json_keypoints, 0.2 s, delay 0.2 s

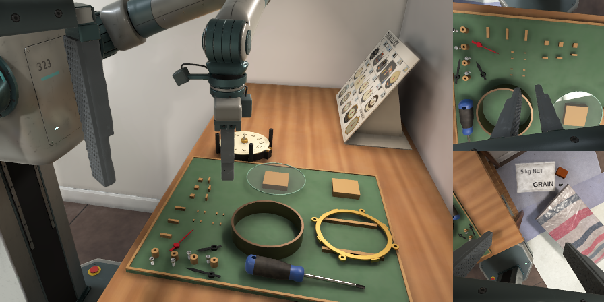R 427 -489 349, 0 0 -100, -58 -82 0, 128. L 493 -46 119, 0 1 -100, -22 97 1, 25. Base. Camera 626 -665 508, -19 86 -48, 98 21 0
{"right": {"points": [426.8, -488.9, 468.9, 469.3, -428.2, 349.0, 384.0, -549.1, 348.8]}, "left": {"points": [493.2, -47.3, 238.6, 487.9, -24.2, 118.9, 498.0, -67.7, 118.3]}, "base": [0.0, 0.0, 0.000]}

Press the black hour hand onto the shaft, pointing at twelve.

{"right": {"points": [426.7, -488.8, 468.7, 469.2, -428.1, 348.8, 383.9, -549.1, 348.7]}, "left": {"points": [497.2, -154.2, 205.3, 487.4, -134.5, 85.3, 507.1, -174.6, 85.4]}, "base": [0.0, -0.1, 0.000]}
